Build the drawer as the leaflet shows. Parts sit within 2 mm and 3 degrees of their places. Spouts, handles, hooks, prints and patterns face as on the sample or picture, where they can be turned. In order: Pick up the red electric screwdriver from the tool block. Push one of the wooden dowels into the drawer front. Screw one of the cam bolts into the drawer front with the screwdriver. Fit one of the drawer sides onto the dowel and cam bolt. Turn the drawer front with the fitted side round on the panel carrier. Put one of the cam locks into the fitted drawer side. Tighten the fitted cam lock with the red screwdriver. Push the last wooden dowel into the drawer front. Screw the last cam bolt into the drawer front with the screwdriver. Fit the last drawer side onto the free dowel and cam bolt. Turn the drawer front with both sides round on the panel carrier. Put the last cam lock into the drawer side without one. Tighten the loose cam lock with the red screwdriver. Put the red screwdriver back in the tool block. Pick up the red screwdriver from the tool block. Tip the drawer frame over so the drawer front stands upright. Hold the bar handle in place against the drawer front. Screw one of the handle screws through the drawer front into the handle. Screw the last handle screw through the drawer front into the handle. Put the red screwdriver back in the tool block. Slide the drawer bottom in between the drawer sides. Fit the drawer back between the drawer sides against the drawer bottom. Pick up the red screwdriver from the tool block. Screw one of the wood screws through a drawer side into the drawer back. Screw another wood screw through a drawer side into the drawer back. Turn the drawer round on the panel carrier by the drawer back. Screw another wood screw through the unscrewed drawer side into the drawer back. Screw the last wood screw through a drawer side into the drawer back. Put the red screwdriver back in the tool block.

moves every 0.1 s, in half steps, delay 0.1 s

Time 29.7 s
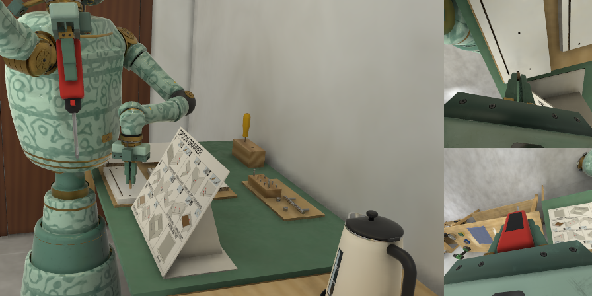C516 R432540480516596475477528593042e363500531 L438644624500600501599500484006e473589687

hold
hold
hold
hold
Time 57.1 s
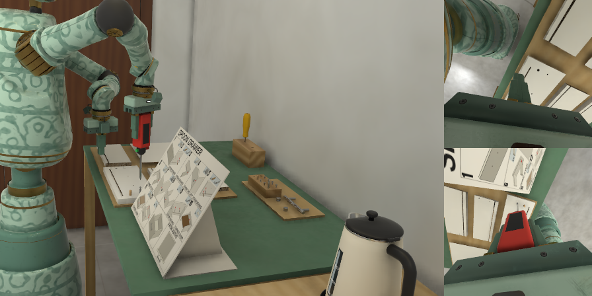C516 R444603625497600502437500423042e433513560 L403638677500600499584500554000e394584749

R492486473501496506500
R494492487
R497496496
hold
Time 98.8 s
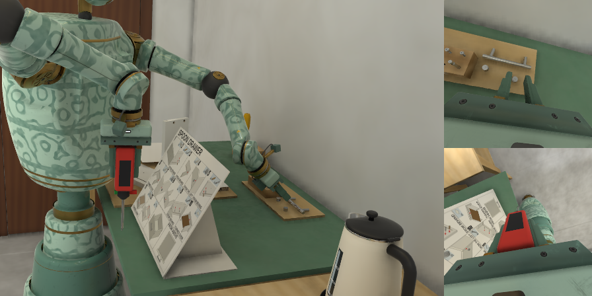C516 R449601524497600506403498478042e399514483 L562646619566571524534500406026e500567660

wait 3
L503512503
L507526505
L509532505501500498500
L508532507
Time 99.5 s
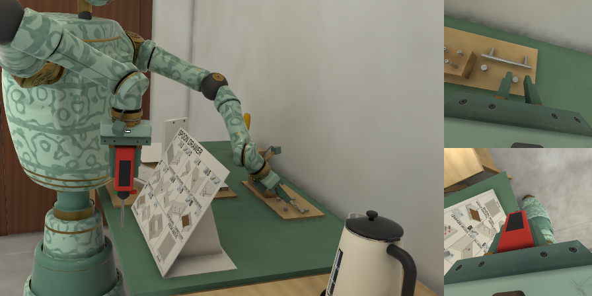C516 R449601524497600506403498478042e399514483 L563649620566571524534500406026e499570659

L507530505
L507524505
L503514503
hold
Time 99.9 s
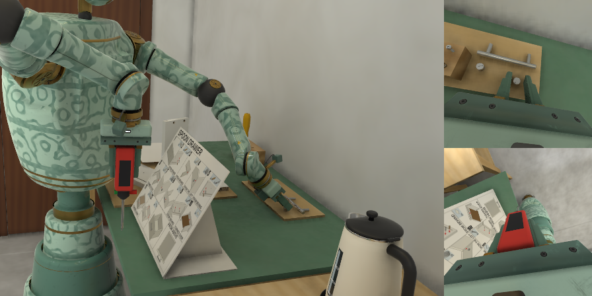C516 R449601524497600506403498478042e399514483 L565656621567570524534500406026e497574656

hold
hold
L500498500500500500474
hold
hold
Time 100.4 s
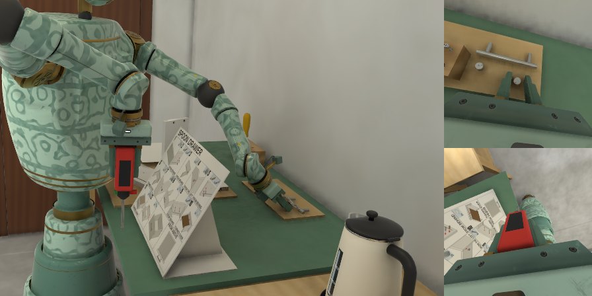C516 R449601524497600506403498478042e399514483 L565656621567570524534500406013e497574656

hold
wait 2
L500478500
L497456501500502500500
L490446503502504507500
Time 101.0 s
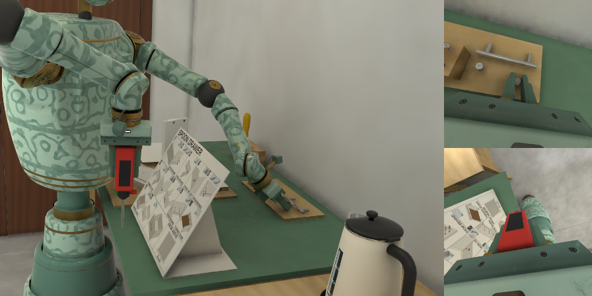C516 R449601524497600506403498478042e399514483 L565653621567570524534500406012e499571659

L479450505503508514500
L466470506506512524500e515458534
L455490511507514531500
L448500512508516535500
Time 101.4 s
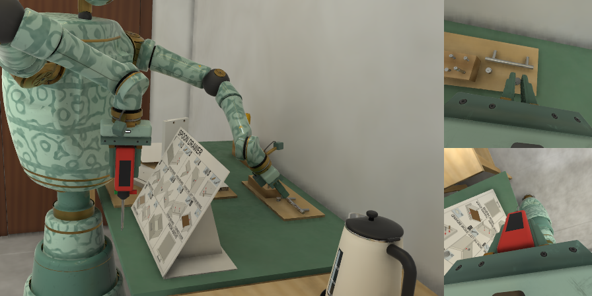C516 R449601524497600506403498478042e399514483 L560644621560577521527506404012e502563666

L444502511508518535500
L442500512506518534500
L439502513506518534500
L437502512508518535500
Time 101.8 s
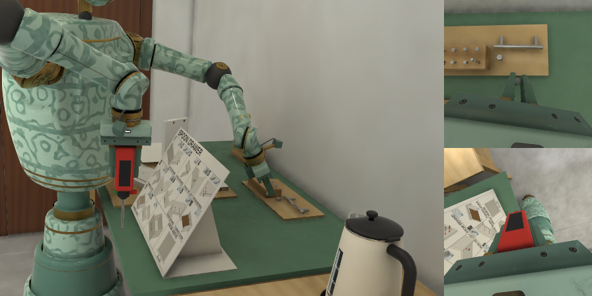C516 R449601524497600506403498478042e399514483 L550644624544588519513515402012e503560671

L436502512508518535500
L435500513508518535500
L434498515509518533500
L434498515509518533500
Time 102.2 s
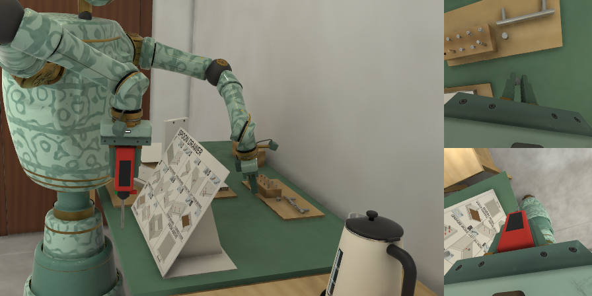C516 R449601524497600506403498478042e399514483 L535645626522596520493522403012e503558676

L432500515508518535500e500492504
L432498515508516535500
L434496515508516535500
L434496515508518535500
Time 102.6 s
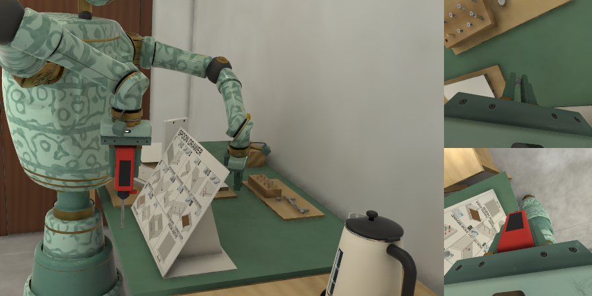C516 R449601524497600506403498478042e399513483 L521644630501597524475523406012e503556678

L434496515508518535500
L434496515509518533500
L436496516509518533500
L439494515508518535500
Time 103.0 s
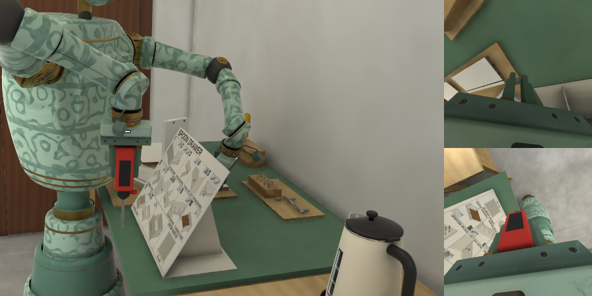C516 R449601524497600506403498478042e399514483 L507643633481593531456520412012e503558677

L440492516506518534500
L443492514507518533500
L445494515509518533500
L447494514509516533500
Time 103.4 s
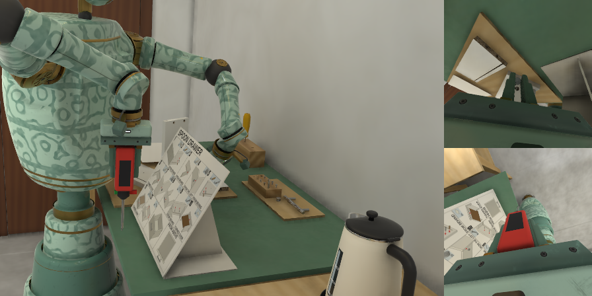C516 R449601524497600506403498478042e399514483 L496642636466586538442513419012e503559676

L449496515507516531500
L452510518505514526500
L456526524505510519500e495524492
L468532522502506511500
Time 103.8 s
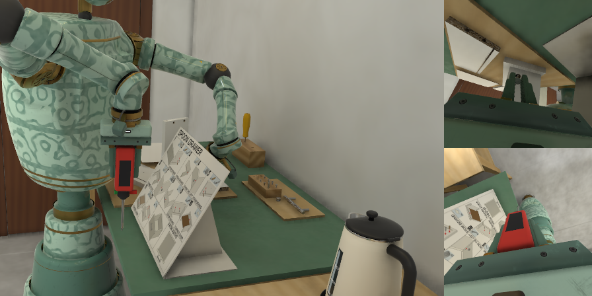C516 R449601524497600506403498478042e399513483 L485642639453574547431503427012e502563673

L479528515500502504500
L490516509
L496506505
hold
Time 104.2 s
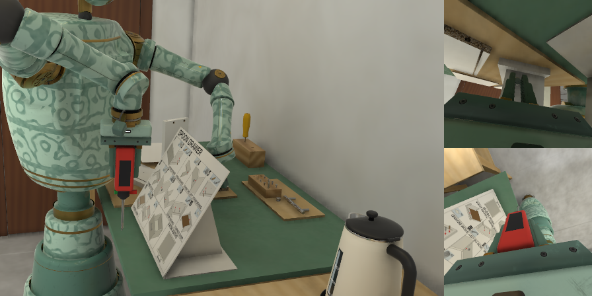C516 R449601524497600506403498478042e399514483 L480648642450571550429500429012e501567673

hold
hold
L492504505
L486510509498500499500
L489508506
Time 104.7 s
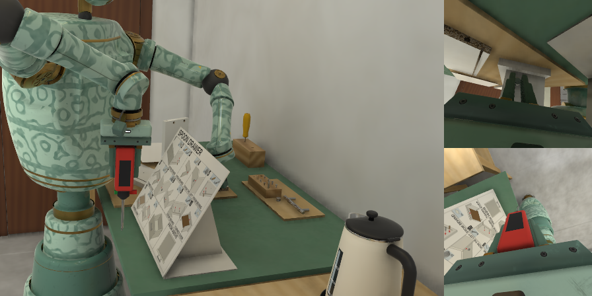C516 R449601524497600506403498478042e399514483 L479649643450571549430500429012e501567674

L495502502
hold
hold
hold
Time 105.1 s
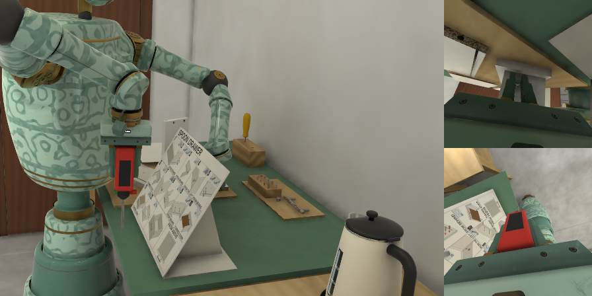C516 R449601524497600506403498478042e399514483 L478650644450572549430499429012e500568675

L499500504
L496500505
L496500505
L496500505501498498500
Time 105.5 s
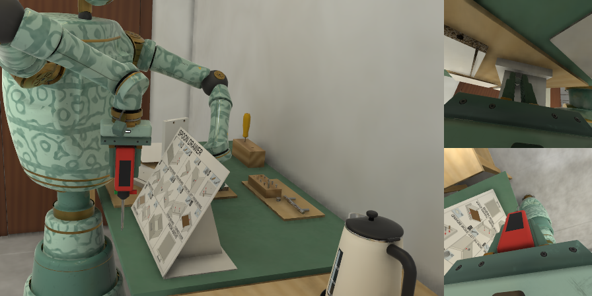C516 R449601524497600506403498478042e399514483 L477650644450572549430500429012e500568675

L495498507
L493498506500500500500
L493500506
L494500504
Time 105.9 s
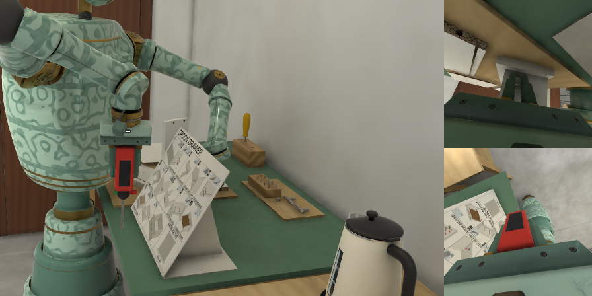C516 R449601524497600506403498478042e399514483 L477650645451572549430500429012e500568676

L500500500500500500500
hold
hold
hold
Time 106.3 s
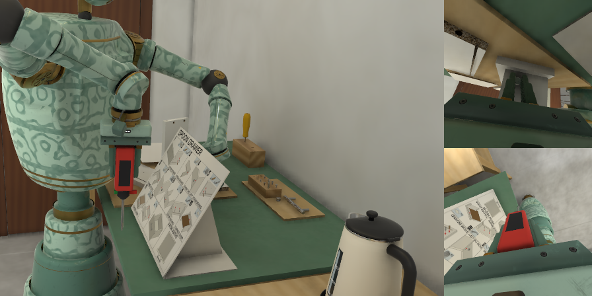C516 R449601524497600506403498478042e399514483 L477650645451572549430500429012e500568676

hold
hold
L497500501500500500514
hold
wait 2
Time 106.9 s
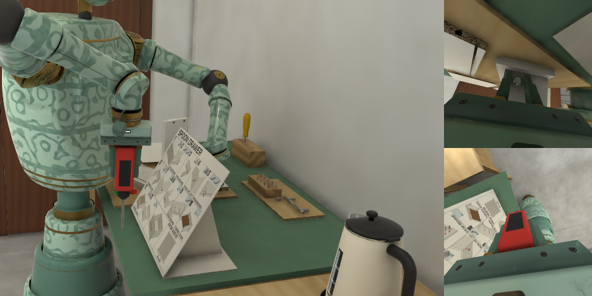C516 R449601524497600506403498478042e399514483 L477650645451572549430500429026e500568676

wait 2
R508486486498496495500 L511488489
R516476470493492491500 L523474479
R522466453490488487500 L532456474500498500500
R529458442489486483500 L536446473498498499500
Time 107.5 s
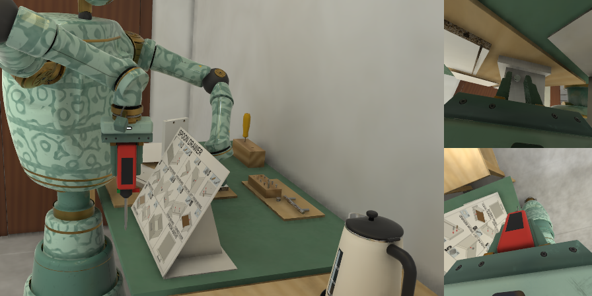C516 R452598520501600503403501474042e397514482 L480646642450572549430500429026e501566675

R537450433486482480500 L558456467491496495500
R540444425483480478500 L579476462486494492500
R542444424483480478500 L592492461484494492500
R541446428485482479500 L591498460484494492500
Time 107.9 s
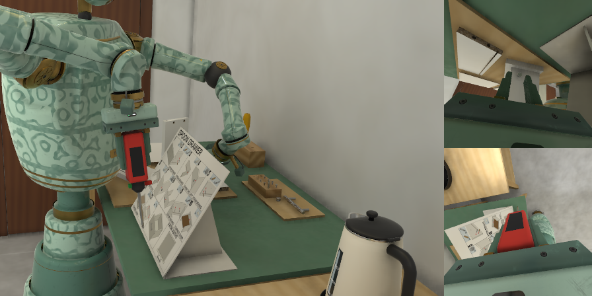C516 R461586503518598493410513459042e385516480 L496638634452578540433497426026e503560671

R535452436486484480500 L580500464487494491500
R527458446489486483500 L567500472488494491500
R520466460492490488500e485520494 L551500479490496494500
R515476473493492491500 L536500484491498495500
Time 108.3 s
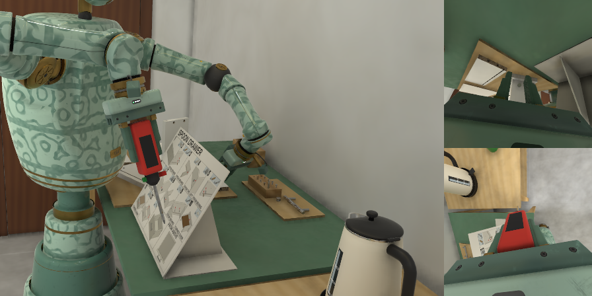C516 R467577491531594488417520448042e380521479 L511638627454583531436493424026e502562666

R508488486 L520500493
hold
hold
hold
hold
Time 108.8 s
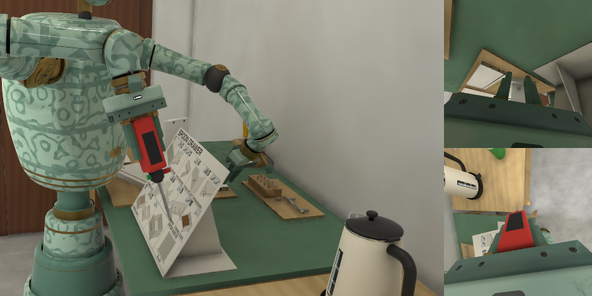C516 R468576489533593487418521446042e380522479 L514638626456585530436493424026e502562665

hold
B500499503
B500498509
B500497516
B499495523
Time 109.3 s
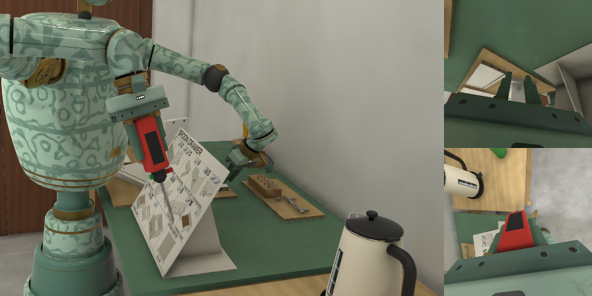C516 R470576490533593487419521445042e381522478 L513638628455585529437493422026e501562665

R499496502 L499500502 B499493529
B500492536
B500491542
B499490548
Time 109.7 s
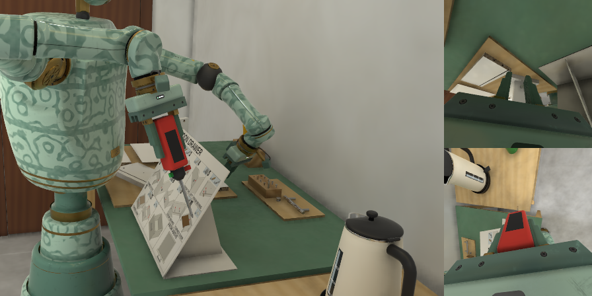C516 R482576496534593491426521436042e396522474 L510638637452585524446493416026e493562674

B499489552
B499488558
B499486562
B500485568
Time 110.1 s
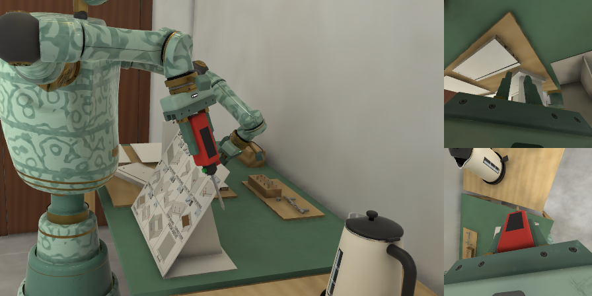C516 R497576506535593496436521426042e412521472 L504638650449585516459493409026e484562683

B500484572
B499484575
B499483578
B500483580
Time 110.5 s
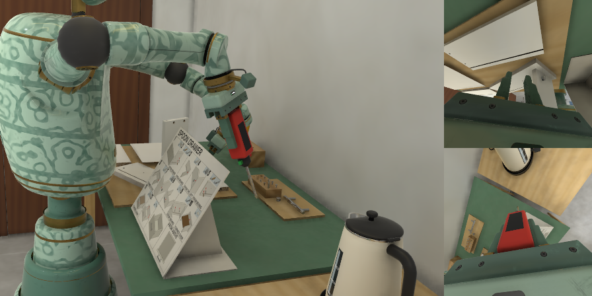C516 R516576524535594504454521414042e440521473 L491638666447585505480493402026e465562694

B500482582
B499482584
B499482585
B500481586
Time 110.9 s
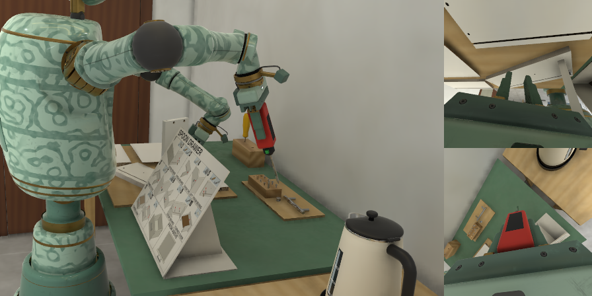C516 R533576550533594513476521405042e470521481 L473638681447585492504493400026e442562701

B500481586
B499482584
B499482584
B499482583
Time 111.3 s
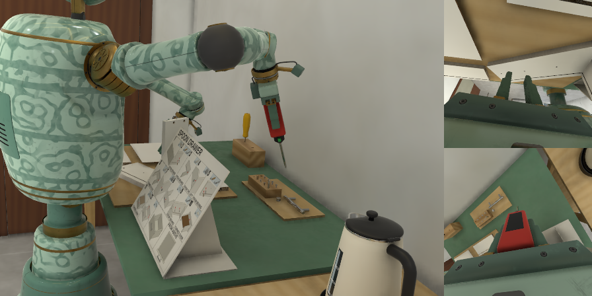C516 R543576583528594521504521402042e506521502 L449638692452585477533493406026e409562702

B500482581
B500483577
B499484575
B499485571
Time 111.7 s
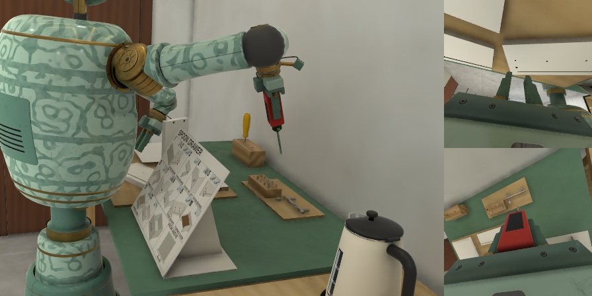C516 R544576608523594527524521405042e523521519 L430638696458585468551493415026e392562698

B499485566
B500486561
B500488557
B499489553
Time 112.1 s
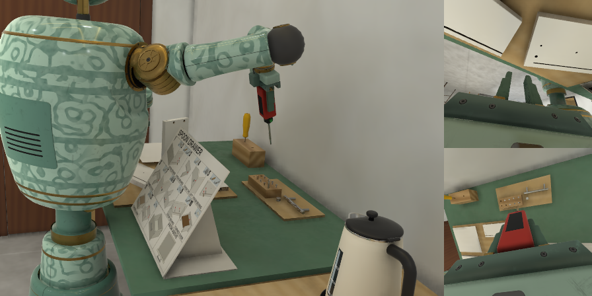C516 R540576634517594531544521413042e540521545 L409638695466585459569493428026e369562688

B499490547
B499491541
B500492534
B500494528
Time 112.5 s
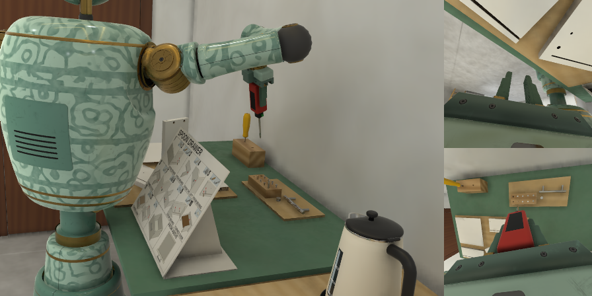C516 R535576647513594533554521418042e545521557 L398638693471585456576493436026e361562682

B500496522
B499497515
B500498508
hold
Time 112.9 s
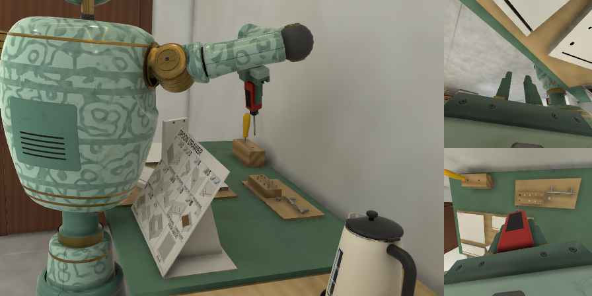C516 R532576654511594534558521422042e548521566 L393638691473585454580493441026e355562678

hold
hold
hold
hold
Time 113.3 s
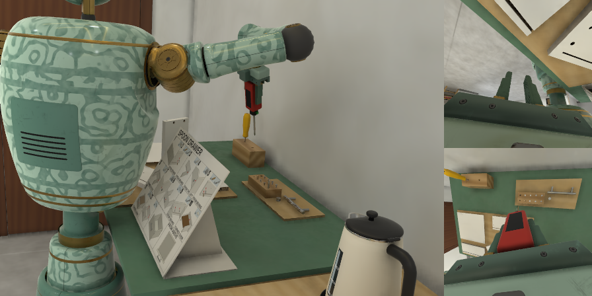C516 R532576654511593534559521422042e548522567 L393638691473585454580493441026e355562677

hold
hold
R500498500
R506502505503502499500
R522510514508502497500e500502500
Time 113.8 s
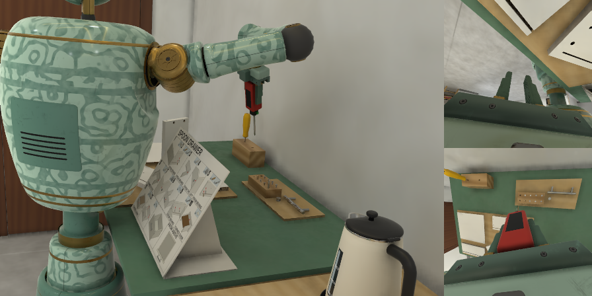C516 R533576654511593534558521422042e548522567 L393638691473585454580493441026e355562677

R539518525514504493500e501504498
R555526534520504489500e501504498
R568534538526502487500e502510495
R578538536529498485500e505520489
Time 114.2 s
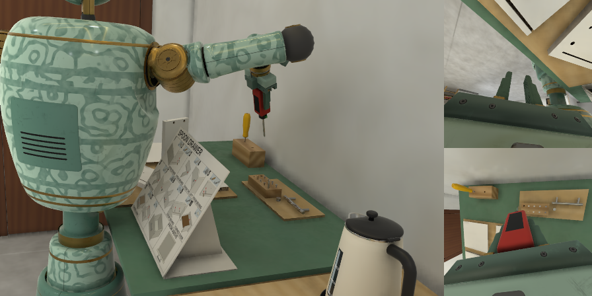C516 R544582662518587546558528424042e548523567 L393638691473585454580493441026e355562677

R583542531532492484500e507532479
R578546522534486483500e507542475
R563548511535482485500e507552466
R548548502534478487500e506562459
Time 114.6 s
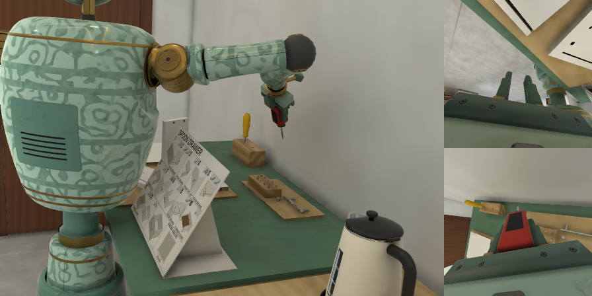C516 R559591667522573564566537435042e549528564 L393638691473585454580493441026e355562677

R529548494532474488500e503566460
R515546487528474491500e501562465
R503540484523478493500
R496532485518482495500
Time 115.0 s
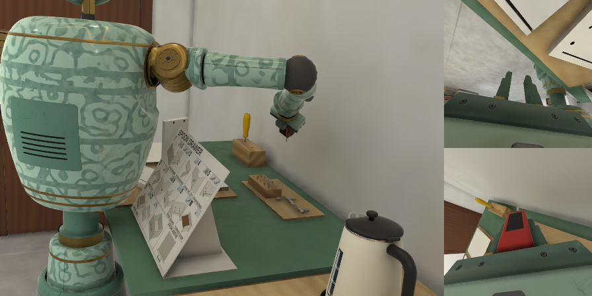C516 R565603666512554583580544459042e550543554 L393638691473585454580493441026e355562677

R492524488512486497500
R493514492509492500500
hold
hold
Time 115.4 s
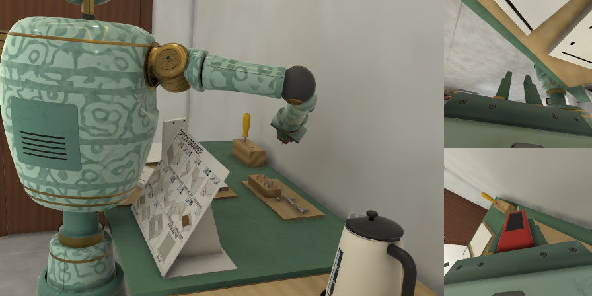C516 R564606664507548587583546468042e549546553 L393638691473585454580493441026e355562677

hold
hold
hold
R499500497501498498500
R498504495503496499500
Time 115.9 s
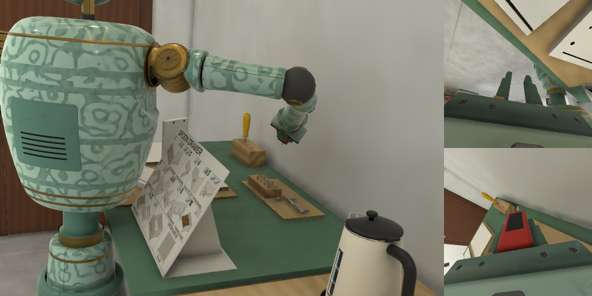C516 R564607664507548587583546468042e549547552 L393638691473585454580493441026e355562677

R494510493503492499500
R489520486505486498500e499508497
R479536475510480498500e494524489
R463552461514472498500e491536485
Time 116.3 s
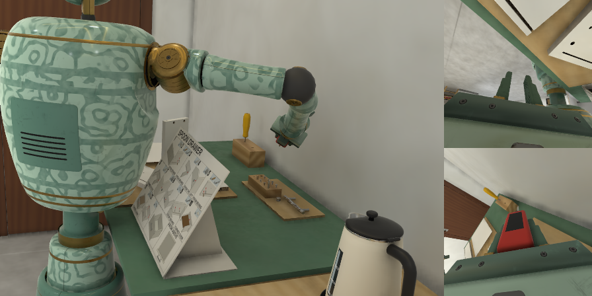C516 R562610662501546589586545476042e549547552 L393638691473585454580493441026e355562677

R450558451517466497500e490540482
R433564439516460499500
R416570424517456501500
R405570410519454502500
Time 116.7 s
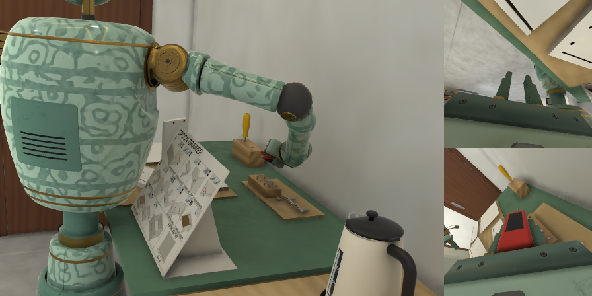C516 R548626648473533590589545510042e546559547 L393638691473585454580493441026e355562677

R398564401519454502500
R394556395516454503500e481542480
R395548393515456507500e481534483
R402538396515460507500e481532483
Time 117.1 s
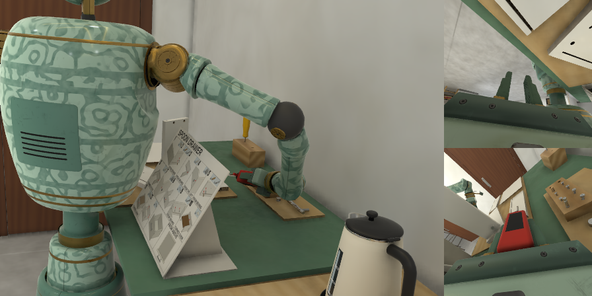C516 R529637629447523582581544540042e543567543 L393638691473585454580493441026e355562677

R417526407512468508500e485522484
R437516427508476506500
R462508454505484502500
R483500479
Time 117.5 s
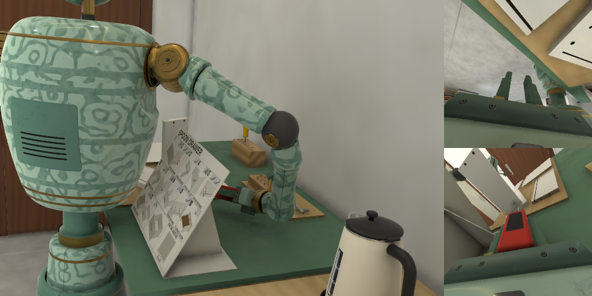C516 R513643612430514570568543559042e540572540 L393638691473585454580493441026e355562677

hold
hold
hold
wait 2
R502498501
